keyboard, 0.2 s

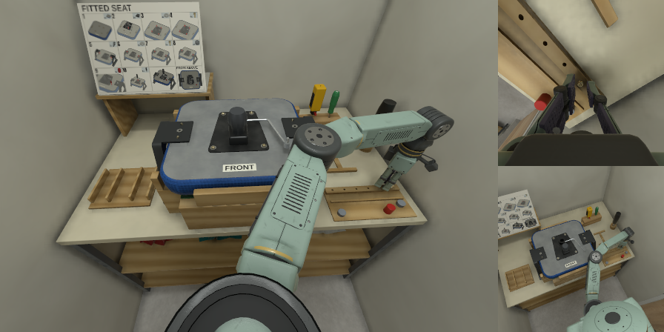R 477 560 447, 0 100 0, 60 0 80, 20. Base. Head -4 47. Camera 1329, 0 73 68, 100 0 0

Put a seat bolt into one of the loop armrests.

> f7
